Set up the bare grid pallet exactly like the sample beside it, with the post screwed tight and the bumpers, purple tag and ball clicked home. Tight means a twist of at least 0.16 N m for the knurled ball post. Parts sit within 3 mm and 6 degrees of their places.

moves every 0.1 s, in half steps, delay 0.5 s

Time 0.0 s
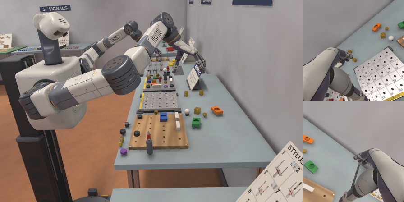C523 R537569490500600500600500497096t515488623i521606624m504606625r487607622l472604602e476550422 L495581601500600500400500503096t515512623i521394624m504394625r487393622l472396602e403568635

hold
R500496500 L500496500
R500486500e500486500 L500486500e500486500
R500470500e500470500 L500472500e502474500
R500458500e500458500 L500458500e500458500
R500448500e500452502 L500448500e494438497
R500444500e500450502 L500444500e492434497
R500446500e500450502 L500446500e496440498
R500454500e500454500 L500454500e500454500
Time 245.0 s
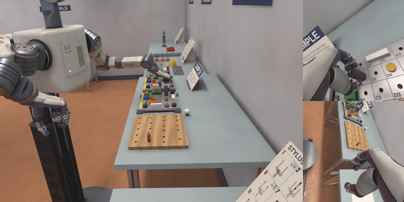C523 R422584405500600500554500584040t515520624i524574626m506574625r490540566l478539559e332526391 L518633614504600500407504464032t515477624i524430625m506430625r490460566l479461559e416595633

Lt502484495i499506498m500509497r500500497l500499498
Lt503476491i498511496m499513495
Lr500500497l501500497
Lt502477492i498511497m499512496r500500497l501500498
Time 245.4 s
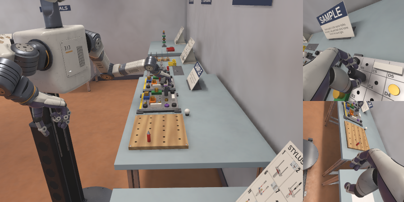C523 R422584405500600500554500584040t515520624i524574626m506574625r490540566l478539559e332526391 L518633614504600502430504429023t515471624i524435625m506432625r490460566l479461559e423603626

L498500502500504500500t502476491i498512496m500513495r500500497l501500498
L498500502500510500500t503473489i498514496m500515495r500500497l500500498
L498500502500526500500t503471488i498515495m500515494r500500497l500500498
L498500500500546500500l500500498
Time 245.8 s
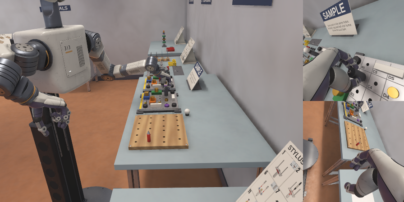C523 R422584405500600501554500584040t515520624i524574626m506574625r490540566l478539559e332526391 L518633613503600502432504427019t515468624i524436625m506434625r490460563l479460557e424603625

L498502500500568500500t502473489i498513495m499514494r500499498l500499498e458448550
L498502500500590500500t501476490i498511496m499513495l500499498
L496502503500600500500t501478492i498510497m500511496r499499498
L496502503498604500500t500479493i498509497r499499499l500499499
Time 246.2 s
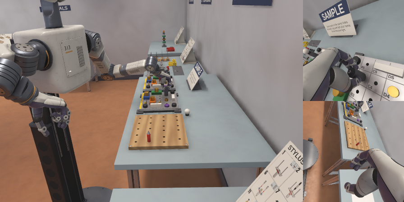C523 R422584405500600501554500584040t515520624i524574626m506574625r490540566l478539559e332526391 L518633614503600502429504430018t516469624i524437625m506435625r491460560l479461554e422602627

L498502500498598500500t500480493
L498502500498588500500t501481493r500498499l500499499
L500502502498582498500m499511496e532448520
L500502502498584498500
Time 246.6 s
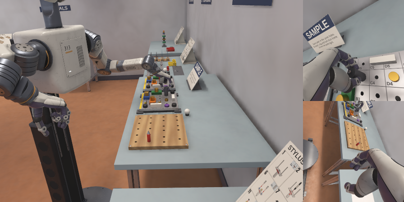C523 R422584405500600501554499584040t515520624i524574626m506574625r490540566l478539559e332526391 L518633614503600501403503474018t516468624i524437625m506434625r491459558l479460552e414588638

L500500502500586498500t502478492i499510497m500512495
L502502500500590500500t502476491i499511497m500513495
L502502500498592500500t502475491
L502500500498592500500t502475491
